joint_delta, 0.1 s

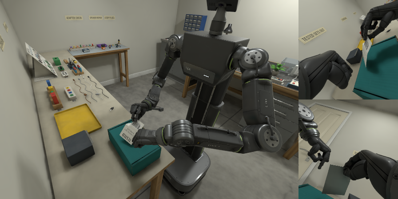R joints 3 21 -38 108 90 21 -62, 514 -30 181, 80 45 -40, 45 -1 89, 0, tips 13 36 104, 20 43 105, 5 42 104, -9 35 47, -18 35 43. L joints 37 36 -44 97 66 -43 -19, 569 75 159, 23 -29 -93, -56 74 -37, 0, tips 18 -37 68, 14 -41 105, 6 -37 62, -9 -34 56, -19 -33 50. Torso joints 788. Base. Camera 776 367 627, -54 -62 -57, -78 63 4

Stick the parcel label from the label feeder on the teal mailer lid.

R500500499500500500501500t500506498i499496498m500496498r500501500l500500500 Lt500499500i500500500m500500500r500500501l500500500 B500500500
